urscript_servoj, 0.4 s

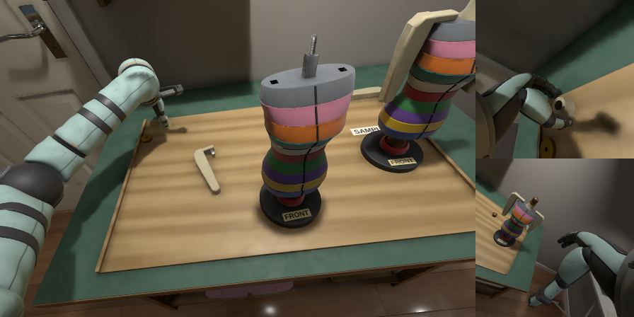R joints 112 117 -40 111 143 -108 62, 422 -372 407, 17 2 -98, 98 8 17, 81, tips 13 -20 98, 18 98 99, 3 99 100. L joints 63 62 -27 76 67 -100 91, 679 451 35, 0 0 -100, -72 -70 0, 52, tips 13 -7 104, 18 -71 105, 3 -72 105. Torso joints 109. Base. Head 18 31. Camera 245 28 442, 60 27 -75, 29 -95 -10
servoj([1.9545, 2.0358, -0.7004, 1.9310, 2.4945, -1.8933, 1.0799]) # right
rq_move(0) # right
set_thumb([0.013, -0.020, 0.098]) # right
set_index([0.018, 0.098, 0.099]) # right
set_middle([0.003, 0.099, 0.100]) # right
servoj([1.1040, 1.0805, -0.4722, 1.3229, 1.1741, -1.7412, 1.5962]) # left
rq_move(92) # left
set_thumb([0.013, -0.007, 0.104]) # left
set_index([0.018, -0.071, 0.105]) # left
set_middle([0.003, -0.072, 0.105]) # left
set_torso([0.109])
set_base([0.000, 0.000, 0.0000])
set_head([0.3165, 0.5489])

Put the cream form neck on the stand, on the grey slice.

set_index([0.018, 0.099, 0.098]) # right
servoj([1.0958, 1.0792, -0.4737, 1.3271, 1.1686, -1.7302, 1.5896]) # left
rq_move(113) # left
set_thumb([0.013, -0.012, 0.104]) # left
set_index([0.018, -0.066, 0.105]) # left
set_middle([0.003, -0.067, 0.105]) # left
set_base([0.000, 0.000, -0.0003])
set_head([0.3145, 0.5489])
